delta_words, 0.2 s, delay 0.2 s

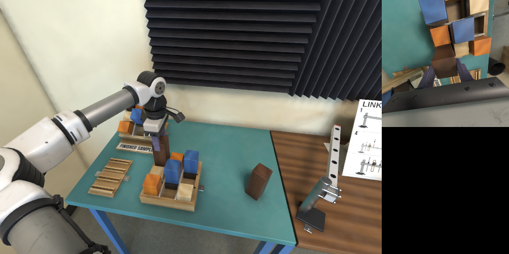R -111 454 478, 0 100 0, -18 0 -98, 49. Base. Camera 612, 0 63 78, 100 0 0

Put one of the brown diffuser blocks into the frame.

R down 27 near 1 tipaway 0 close 10 B500500500
